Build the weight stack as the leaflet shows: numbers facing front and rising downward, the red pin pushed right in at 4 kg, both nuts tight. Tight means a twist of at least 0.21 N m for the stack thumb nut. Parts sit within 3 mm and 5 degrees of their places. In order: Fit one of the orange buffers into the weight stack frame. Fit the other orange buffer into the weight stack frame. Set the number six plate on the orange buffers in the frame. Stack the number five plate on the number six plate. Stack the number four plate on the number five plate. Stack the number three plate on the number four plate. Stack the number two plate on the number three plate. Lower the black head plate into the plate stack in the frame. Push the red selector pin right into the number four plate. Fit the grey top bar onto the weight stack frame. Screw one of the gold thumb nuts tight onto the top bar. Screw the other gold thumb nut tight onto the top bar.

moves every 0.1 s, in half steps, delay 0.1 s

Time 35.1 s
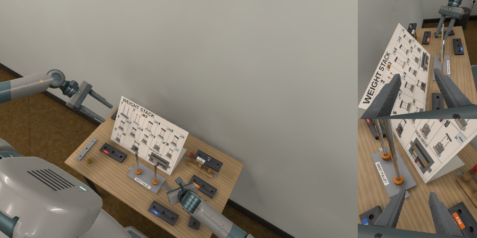C556 R524800355474579556591500542050e598722258 L442749415576562480471505405071e334685369

L485628485498510504500
L485626483498510504500
L485626483498510504500
L485628483498510504500
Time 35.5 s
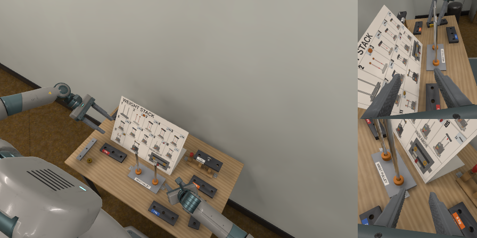C556 R524800355475579556591500542050e598722258 L439773413573563474464503407071e340699369

L486628486498510504500
L486628486498512504500
L485626485498512504500
L485626483498510504500
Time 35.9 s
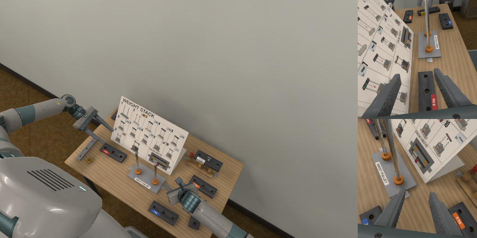C556 R524800355475579556591500542050e598722258 L436796411570563468458501409071e350713368

L488612487499508502500
L490592487501508503500
L492558493
L496528494
